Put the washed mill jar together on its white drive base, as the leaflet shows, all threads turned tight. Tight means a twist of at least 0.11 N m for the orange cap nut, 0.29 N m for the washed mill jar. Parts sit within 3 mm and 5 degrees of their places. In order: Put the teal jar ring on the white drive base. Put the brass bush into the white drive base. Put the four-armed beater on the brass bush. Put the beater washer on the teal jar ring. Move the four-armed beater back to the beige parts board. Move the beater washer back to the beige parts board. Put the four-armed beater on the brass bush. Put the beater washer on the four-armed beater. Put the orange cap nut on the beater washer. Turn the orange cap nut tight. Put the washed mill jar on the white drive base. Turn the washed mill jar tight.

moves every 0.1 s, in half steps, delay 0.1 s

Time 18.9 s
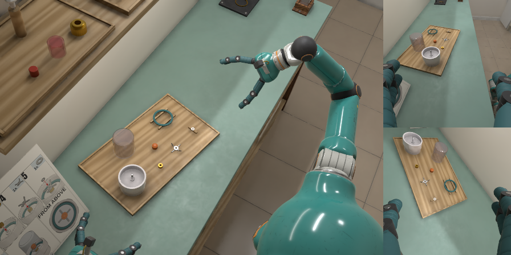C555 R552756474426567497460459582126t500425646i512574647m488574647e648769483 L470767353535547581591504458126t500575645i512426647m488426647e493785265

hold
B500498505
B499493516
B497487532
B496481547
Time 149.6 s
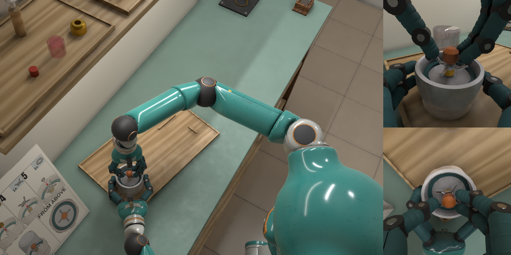C555 R474805418500600500592500539023t500479645i512519646m488520646e530759467 L475817416481517597598500519084t500554645i512452647m488452647e527804298

R498500501500474500500
R500500500
hold
Rt500503500i500497500m500496500
R500500500500502500500t500504500i500496500
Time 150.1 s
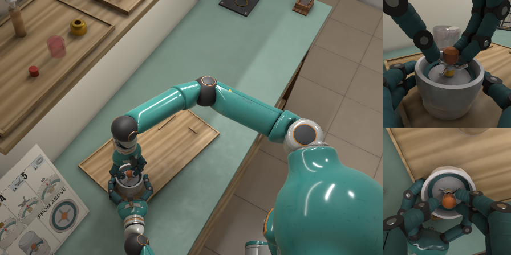C555 R474805418501600500582500557023t500479645i512519646m488520646e530759467 L475817416481517597598500519084t500554645i512452647m488452647e527804298

R500500500500504500500t500504500i500496500m500496500
R500502500500506500500t500504500i500496500m500496500
R501502502500506500500t500504500i500496500m500496500
R501500502500508500500t500504500i500496500m500496500
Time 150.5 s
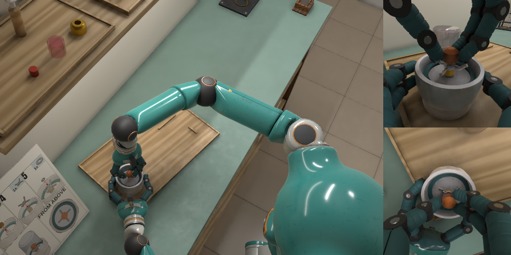C555 R474805418501600500584500555014t500484645i512516646m488515646e530759467 L475817416481517597598500519084t500554645i512452647m488452647e527804298

R500500500500518500500t500503499i500498499m500498499
R500502500502554499500t500510495i500494497m500493497
R499502503501590497500t500517492i500489495m500488495
R499500503501608497500t500518491i500487494m500487494
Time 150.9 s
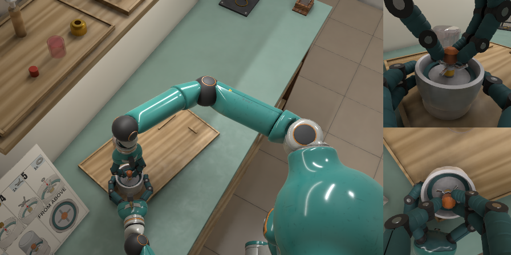C555 R474805418500600500593500537011t500485645i512514646m488514646e530759467 L475817416481517597598500519084t500554645i512452647m488452647e527804298

R501500502503612496500i500487495m500487495e500498500
R501500502503612496500
R501500502502614499500m500487495
R501500502502612499500
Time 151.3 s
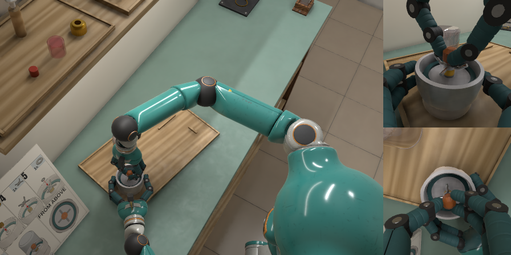C555 R474805418501600500591499458009t500487644i512513646m488513646e530759467 L475817416481517597598500519084t500554645i512452647m488452647e527804298

R503500501501612497500e502494504
R503500501503614496500
R503500501503612496500
R502500499501612497500
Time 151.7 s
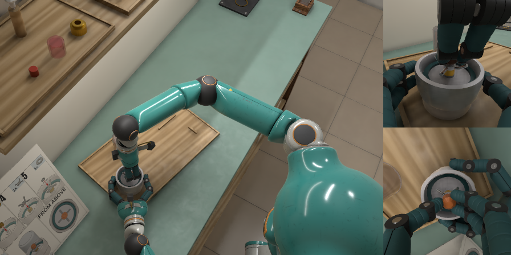C555 R475805419500600500530500405009t500487644i512513646m488513646e530759468 L475817416481517597598500519084t500554645i512452647m488452647e527804298

R502500499501612497500
R502500499501612497500
R502500499503612496500e500496500
R502498499503614496500
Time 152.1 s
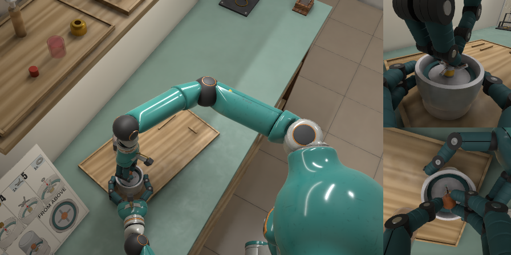C555 R475805419501600500451500413009t500487644i512513646m488513646e531760468 L475817416481517597598500519084t500554645i512452647m488452647e527804298

R502498499501614497500
R501500497501612497500
R501500497503612496500
R499500498503612496500e499496498
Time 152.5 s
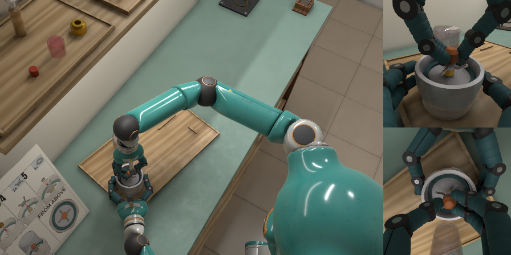C555 R476805418501600500403501478009t500487644i512513646m488513646e531760468 L475817416481517597598500519084t500554645i512452647m488452647e527804298

R499500498502614499500
R499500498502614499500
R499500498501612497500
R497500499501612497500
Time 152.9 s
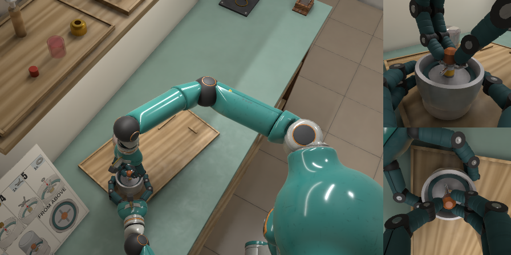C555 R475805418500600500418500557009t500487644i512513646m488513646e530760468 L475817416481517597598500519084t500554645i512452647m488452647e527804298

R497500499503612496500e502498499
R498500501503612496500
R498500501501612497500
R498500501501614497500
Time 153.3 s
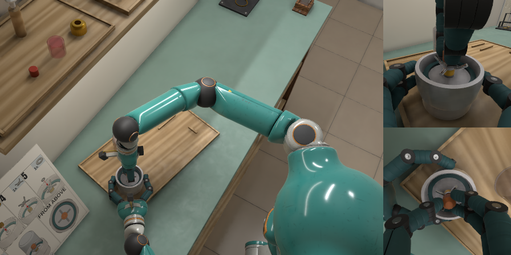C555 R475805418500600500486500599009t500487644i512513646m488513646e530760467 L475817416481517597598500519084t500554645i512452647m488452647e527804298

R498500501501606497500
R498500501502568499500e500496500
hold
R500500500500504500500
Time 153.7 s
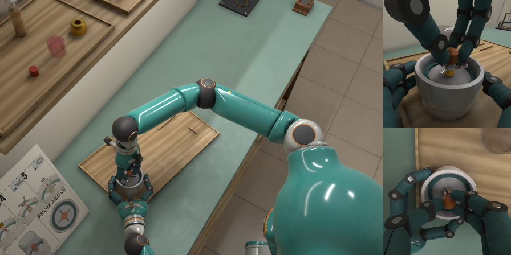C555 R475805418500600500553500585009t500487644i512513646m488513646e530761467 L475817416481517597598500519084t500554645i512452647m488452647e527804298

hold
Rt500513494i500490496m500490496
R501498502500498500500t500504498i500497499m500497499
R501498502500496500500t500499500i500501500m500501500
R501498502498492501500t500498500i500502500m500502500
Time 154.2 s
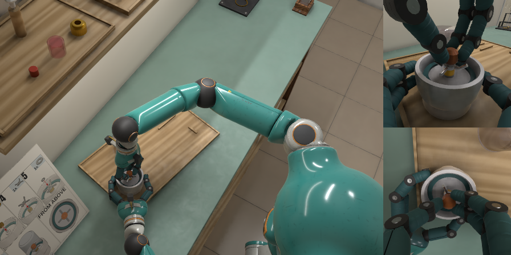C555 R475805418500600500554500584010t500486645i512513646m488513646e530760467 L475817416481517597598500519084t500554645i512452647m488452647e527804298

R500498500498484501500t500498500i500503500m500504500
R500498500498448501500t500497500i500504500m500504500
R502500499498412501500
R502500499499394503500m500502500
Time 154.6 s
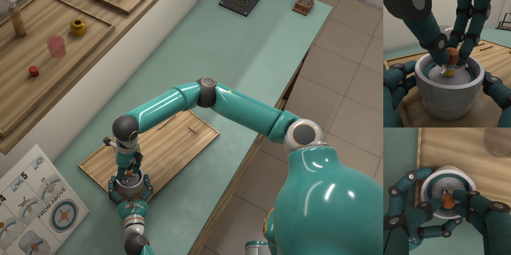C555 R475805418500600499537501593016t500483645i512516646m488516646e530760467 L475817416481517597598500519084t500554645i512452647m488452647e527804298

R502500499499388503500t500499500i500502500m500502500e501494502
R502500499499388503500t500498500
R501500502499388503500
R501500502496388502500i500501500m500501500
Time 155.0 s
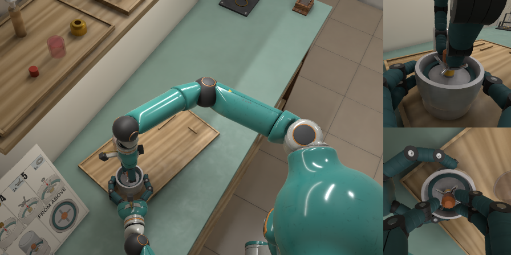C555 R475805418501600500460500592021t500481645i512519646m488519646e530760467 L475817416481517597598500519084t500554645i512452647m488452647e527804298

R501500502496388502500e501496502
R500500500499388503500i500501501
R500500500499388503500
R500502500498390501500
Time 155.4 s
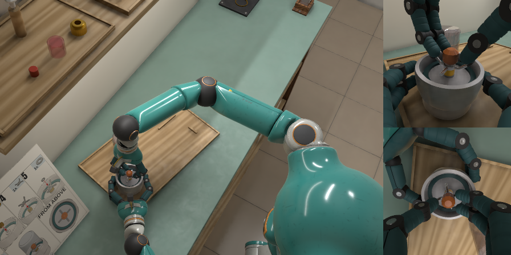C555 R475804418501600500405501532023t500479645i512520646m488519646e530760467 L475817416481517597598500519084t500554645i512452647m488452647e527804298

R499500503497390504500e502496504
R499500503497388504500
R499500503499388503500
R500502500498390501500
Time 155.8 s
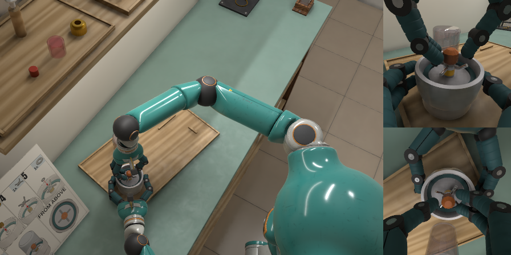C555 R475805418500600500412500453023t500479645i512520647m488520646e531759468 L475817416481517597598500519084t500554645i512452647m488452647e527804298

R498500501498388501500e500496500
R498500501499388503500
R498500501497390504500
R497498499497388504500
